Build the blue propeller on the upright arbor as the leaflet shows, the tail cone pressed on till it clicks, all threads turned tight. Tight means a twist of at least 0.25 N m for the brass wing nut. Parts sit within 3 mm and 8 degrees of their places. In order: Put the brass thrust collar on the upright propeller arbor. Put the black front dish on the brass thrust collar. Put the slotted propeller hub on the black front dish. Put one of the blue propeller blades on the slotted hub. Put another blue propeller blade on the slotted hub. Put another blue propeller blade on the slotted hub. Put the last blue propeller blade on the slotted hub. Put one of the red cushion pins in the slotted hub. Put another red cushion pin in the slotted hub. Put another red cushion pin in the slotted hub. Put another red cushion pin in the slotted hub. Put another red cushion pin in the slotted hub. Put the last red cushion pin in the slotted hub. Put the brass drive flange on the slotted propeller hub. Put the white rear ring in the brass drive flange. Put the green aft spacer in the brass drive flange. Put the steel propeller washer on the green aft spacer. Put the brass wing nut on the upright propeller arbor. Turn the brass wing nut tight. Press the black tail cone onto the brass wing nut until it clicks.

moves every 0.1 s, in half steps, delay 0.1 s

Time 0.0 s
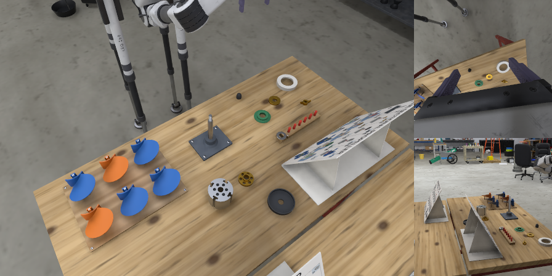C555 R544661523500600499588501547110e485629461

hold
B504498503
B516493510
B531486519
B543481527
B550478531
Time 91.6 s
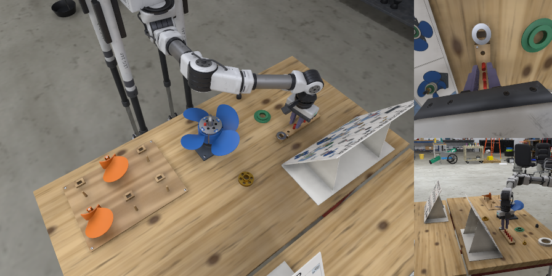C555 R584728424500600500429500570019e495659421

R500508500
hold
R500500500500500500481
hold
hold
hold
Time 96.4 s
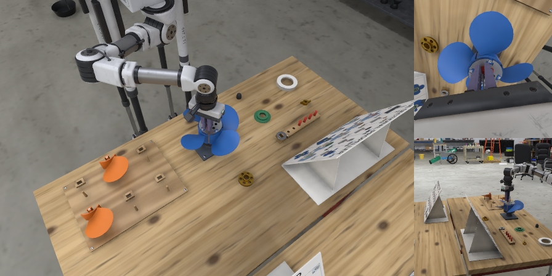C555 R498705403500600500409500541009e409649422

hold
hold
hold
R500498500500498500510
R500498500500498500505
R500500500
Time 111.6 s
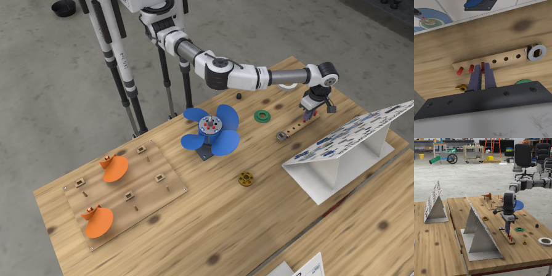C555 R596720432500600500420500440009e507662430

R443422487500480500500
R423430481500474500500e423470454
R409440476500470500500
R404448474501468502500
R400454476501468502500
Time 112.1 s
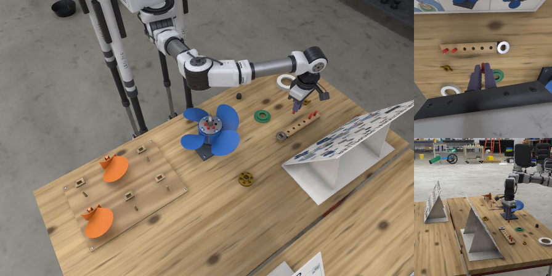C555 R577705427500600499436500423009e487654419

R398460475501466502500
R397464473503466501500
R396468472501466502500
R394470472501464502500
R393474475501464502500
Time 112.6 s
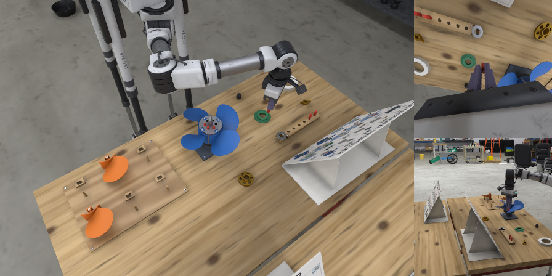C555 R547695420500600500466500406009e461650412

R392478473500464500500
R392484473500464500500e388484506
R392488471501464502500e391484513
R392494471501464502500e397502515
R397506473501464502500e400516518
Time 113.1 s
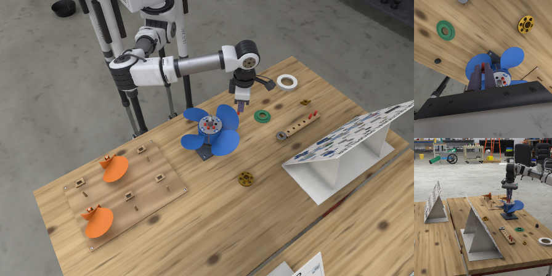C555 R519691413500600500498500400009e432648414

R409518476500468500500e409496527
R438526485500480500500e436492523
R467526491501490502500e468502511
R489518496e492506502
hold
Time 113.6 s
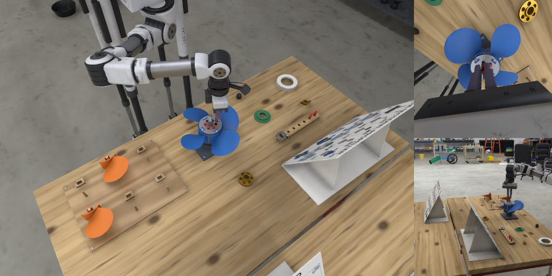C555 R507697410499600500512500401009e418649418

hold
R500500500
hold
hold
hold
R500506500499500498500
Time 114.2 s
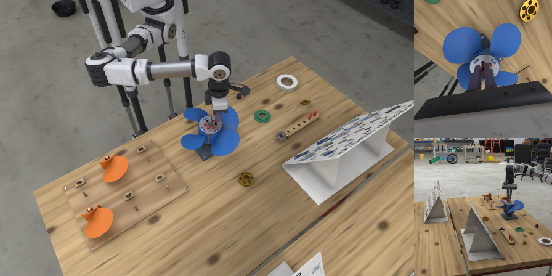C555 R507697410499600500512500401009e418649418

R500514500
R500516500
R500518500
R500524500
R500532500
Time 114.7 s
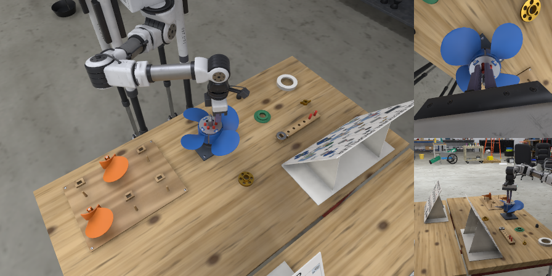C555 R507700410500600500512500401009e417651417

R500530500
R500522500
R500512500
hold
hold
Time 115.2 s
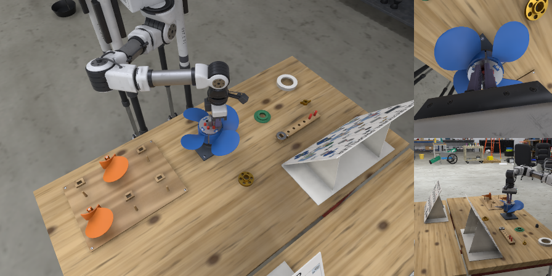C555 R507706410500600500512500401009e417654417

hold
R502500499500500500510
R502500499500500500505
hold
R500500500
hold
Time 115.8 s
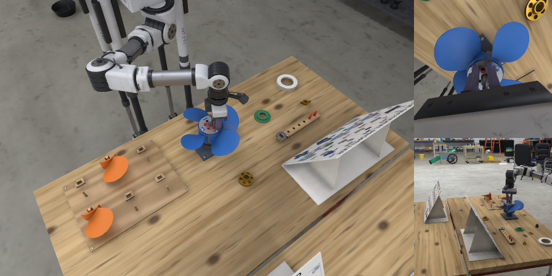C555 R507706410500600500512500401015e417654417

hold
hold
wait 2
R500484500
R504470500500498500500
R526464508500494500500
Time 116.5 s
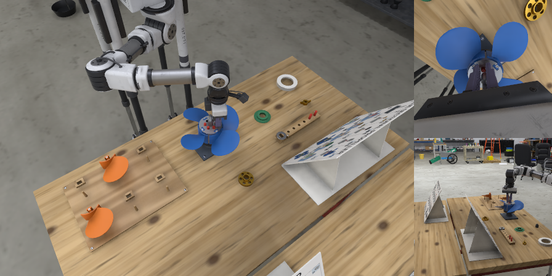C555 R507703410500600500512500401014e417652417

R552470516500490500500
R580482524500484500500
R600494530500480500505
R608504533500478500500
R609510535500478500500
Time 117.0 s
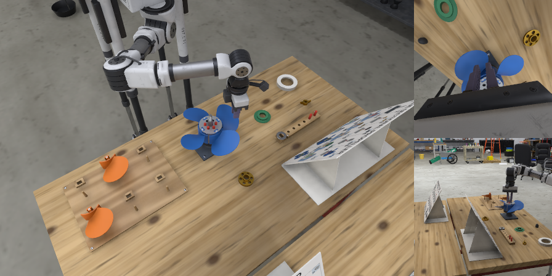C555 R529699416500600500527500404014e439649412

R608514533500480500500
R608518533499480498500
R607520534499478498500
R607522534500478500500
R606524532500478500500
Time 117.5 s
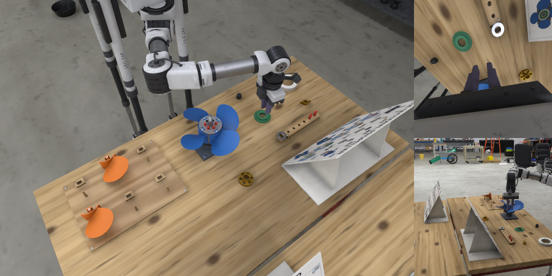C555 R557704425499600500545500411019e468651413

R606526532499480498500
R606528532499480498500
R606530532499480498500
R606534532499478498500
R603538531499478498500
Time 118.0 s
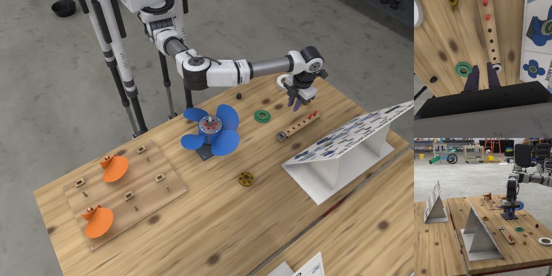C555 R588712435500600500563501422019e496656423

R597544527499480498500
R587548525499484498500
R561542518499488498500
R533534509
R513520500499498498500
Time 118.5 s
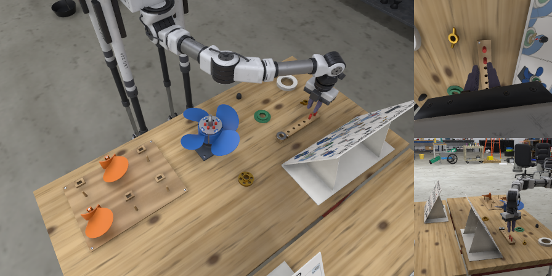C555 R605723440500600500571500430019e514663436

hold
hold
hold
hold
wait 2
R499508498
